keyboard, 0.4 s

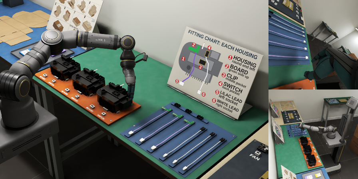R -20 946 1413, 1 100 0, 2 0 -100, 21, tips 13 15 104, 13 63 105, 5 36 62. Base. Camera 1079, -1 55 84, 100 1 0

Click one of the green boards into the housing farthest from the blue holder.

> d28 f1 w9 q17
